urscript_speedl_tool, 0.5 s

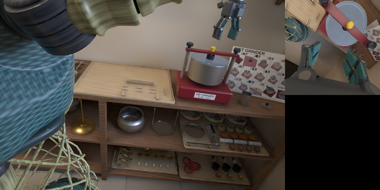R 415 187 879, 1 100 0, 96 -1 29, 77. Base. Camera 581, 5 54 84, 100 -10 0

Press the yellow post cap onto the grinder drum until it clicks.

speedl(in_tool([-0.044, -0.017, -0.010, 0.00, 0.00, 0.01]), a=5)
rq_move(72)
set_base([0.000, 0.000, 0.000])
